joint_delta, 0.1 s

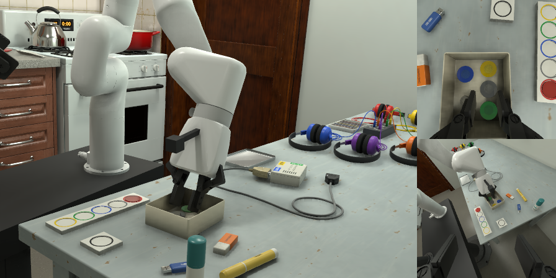R joints 9 -58 -11 153 41 66 -62, 337 -200 1110, 30 73 -61, 83 -52 -21, 89. L joints -11 12 34 131 33 35 -99, 480 89 841, -3 -44 -90, -100 7 0, 35. Camera 930 -639 1187, -47 84 -26, 86 50 6

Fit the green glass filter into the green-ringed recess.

L501507499504501489496500
